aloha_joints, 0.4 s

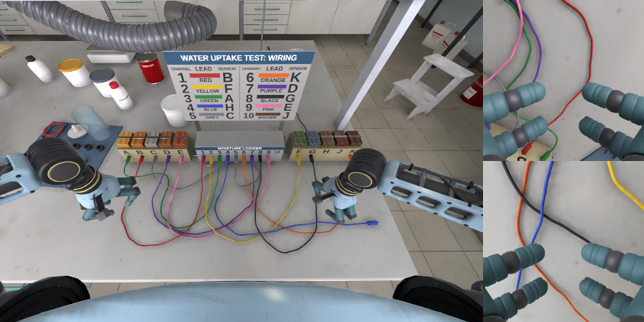R joints 37 73 -65 127 62 -77 32, 342 -267 69, 1 0 -100, 93 37 1, 29, tips 19 -23 109, 19 22 109, -19 22 109, -19 -23 109. L joints 46 94 -67 133 77 -73 -14, 319 338 131, 0 0 -100, -56 83 0, 28, tips 19 22 109, 19 -22 109, -19 -22 109, -19 22 109. Torso joints 856. Base. Head 0 56. Camera 123 0 644, 56 0 -83, 0 -100 0
[0.801, 1.635, -1.170, 2.326, 1.346, -1.270, -0.236, 0.25, 0.019, 0.022, 0.109, 0.019, -0.022, 0.109, -0.019, -0.022, 0.109, -0.019, 0.022, 0.109, 0.648, 1.267, -1.140, 2.208, 1.083, -1.351, 0.557, 0.26, 0.019, -0.023, 0.109, 0.019, 0.022, 0.109, -0.019, 0.022, 0.109, -0.019, -0.023, 0.109, 0.856, 0.000, 0.000, 0.000, -0.001, 0.980]

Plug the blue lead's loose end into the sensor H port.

[0.801, 1.634, -1.169, 2.326, 1.346, -1.272, -0.235, 0.25, 0.019, 0.022, 0.109, 0.019, -0.022, 0.109, -0.019, -0.022, 0.109, -0.019, 0.022, 0.109, 0.539, 1.576, -1.145, 2.193, 1.186, -1.087, 0.612, 0.25, 0.019, -0.022, 0.109, 0.019, 0.022, 0.109, -0.019, 0.022, 0.109, -0.019, -0.023, 0.109, 0.856, 0.000, 0.000, 0.000, -0.001, 0.979]
